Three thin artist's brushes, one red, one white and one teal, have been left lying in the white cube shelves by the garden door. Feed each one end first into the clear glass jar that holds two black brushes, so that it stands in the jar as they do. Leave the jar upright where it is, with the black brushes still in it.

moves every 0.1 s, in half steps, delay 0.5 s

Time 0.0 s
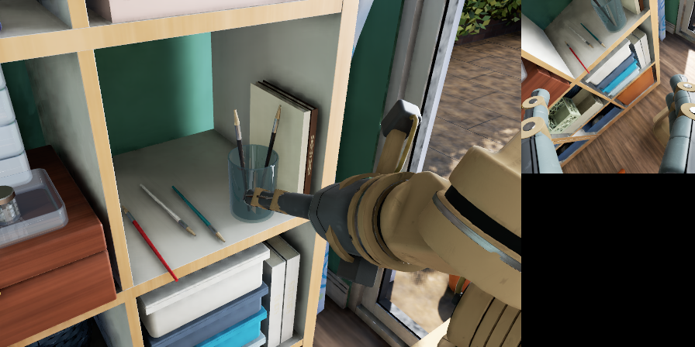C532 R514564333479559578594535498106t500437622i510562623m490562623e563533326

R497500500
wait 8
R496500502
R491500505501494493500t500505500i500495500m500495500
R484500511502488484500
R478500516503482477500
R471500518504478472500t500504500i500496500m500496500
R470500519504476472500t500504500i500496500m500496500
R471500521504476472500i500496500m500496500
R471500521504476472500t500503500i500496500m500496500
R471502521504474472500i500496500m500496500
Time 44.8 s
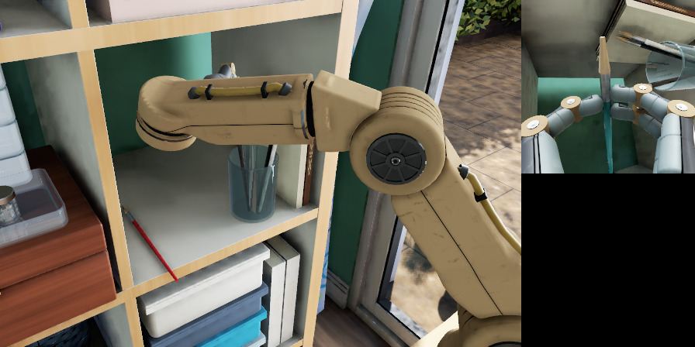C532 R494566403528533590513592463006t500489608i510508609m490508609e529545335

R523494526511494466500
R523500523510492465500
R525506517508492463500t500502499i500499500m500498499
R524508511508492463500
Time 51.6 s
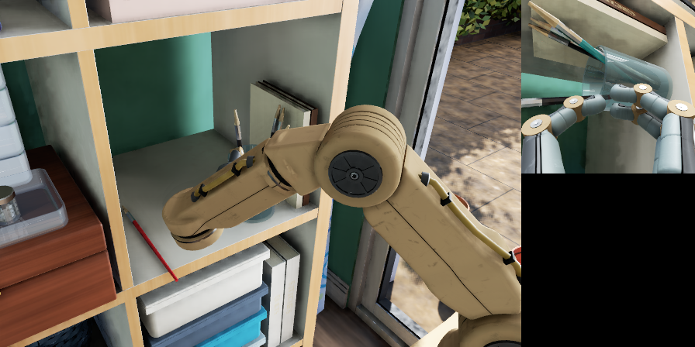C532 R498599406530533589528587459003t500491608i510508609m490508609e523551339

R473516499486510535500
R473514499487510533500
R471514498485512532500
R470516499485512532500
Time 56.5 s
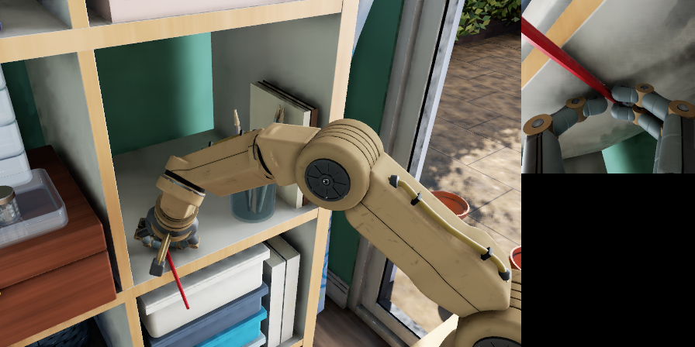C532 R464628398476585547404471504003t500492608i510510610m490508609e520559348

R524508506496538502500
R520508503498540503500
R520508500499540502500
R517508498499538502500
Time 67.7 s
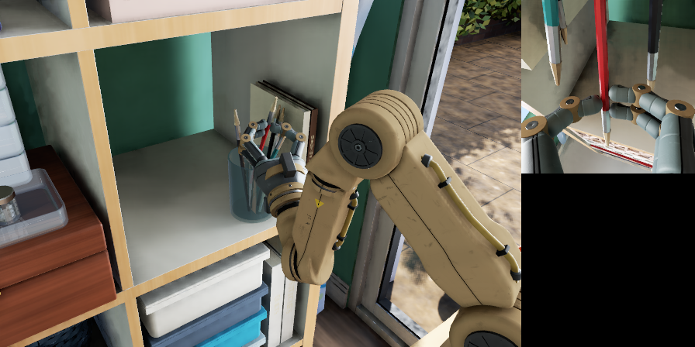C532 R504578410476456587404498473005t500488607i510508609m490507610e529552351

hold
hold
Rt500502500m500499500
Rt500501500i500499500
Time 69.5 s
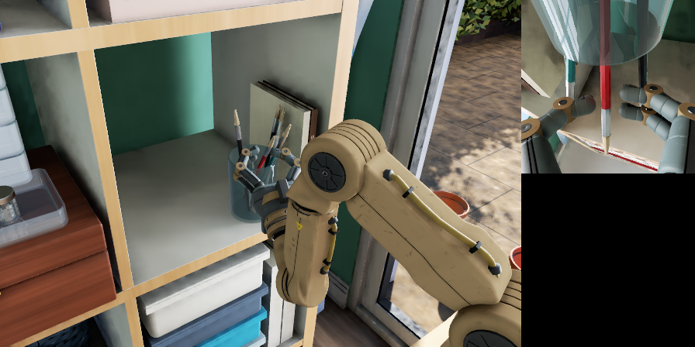C532 R503590412476455586404498473020t500482607i510516609m490516609e523563357

R502518456477522497500
R490528454476526499500
R477536454474528500500
R470540454473528502500
R467542454473528502500t500498500i500503500m500503500
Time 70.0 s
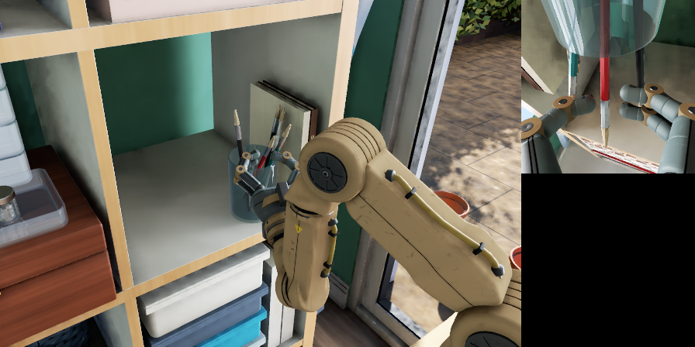C532 R504591409479461590403498476020t500482608i510516609m490516609e522561355

R466542453470526502500t500492501i500508500m500509500
R468540453469522501500t500487500i500513500m500514500
R470536454467520500500t500487501i500513502m500513501
R470534457466518501500
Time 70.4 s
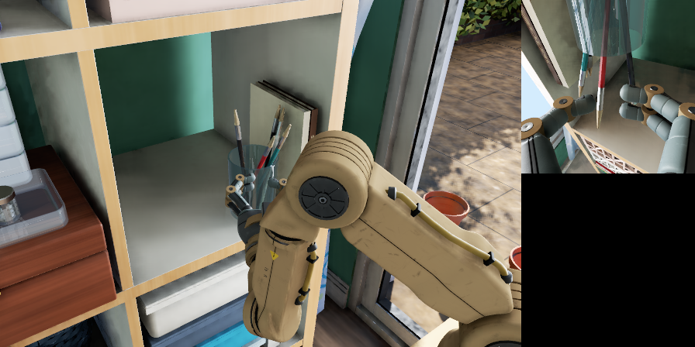C532 R501598399497479598400496496020t500482608i510516609m490516609e517559341

R475528463470514502500
R481520472477510500500
R489510484487506500500
hold
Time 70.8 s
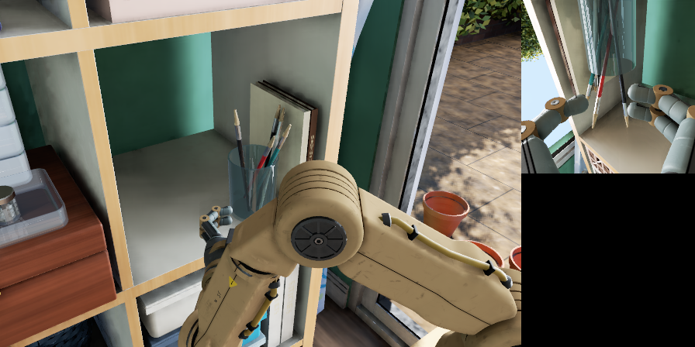C532 R495608388516501599401496516038t500474609i510525609m490526610e513561331

hold
hold
hold
hold
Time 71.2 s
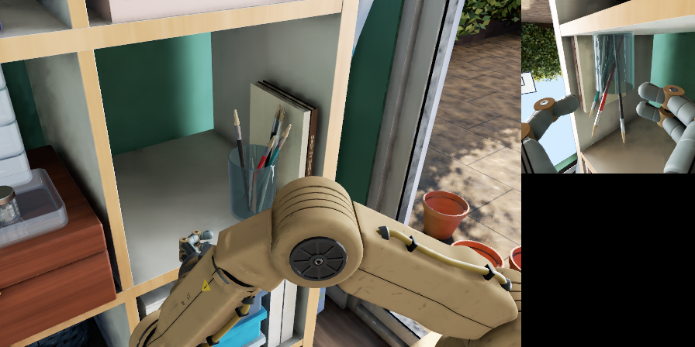C532 R490613381526520594404500527050t500467609i510532611m490531610e512563326

R500500503
hold
hold
hold
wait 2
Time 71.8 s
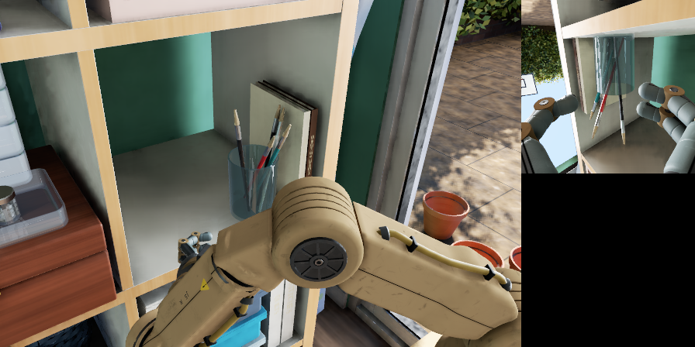C532 R490614381526521594404500527050t500467610i510532611m490532610e512563326

hold
hold
hold
hold
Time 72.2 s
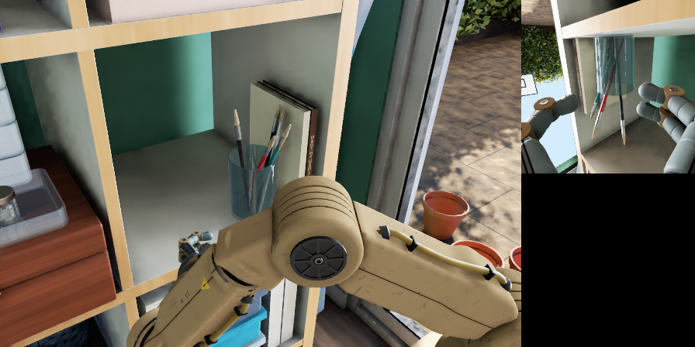C532 R491613381526521594404500527050t500467610i510532611m490532610e512563326

hold
hold
hold
hold
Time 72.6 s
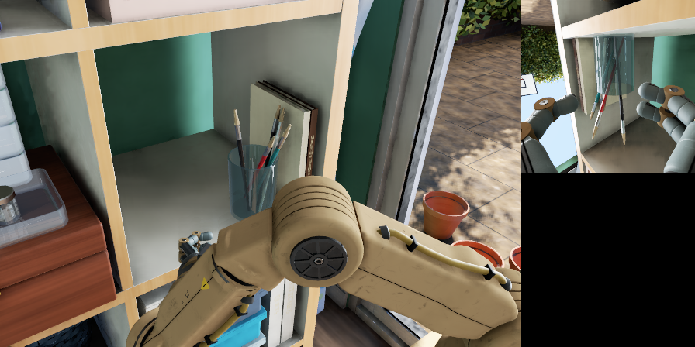C532 R491613381526521594404500527050t500467610i510532611m490532610e512563326

done
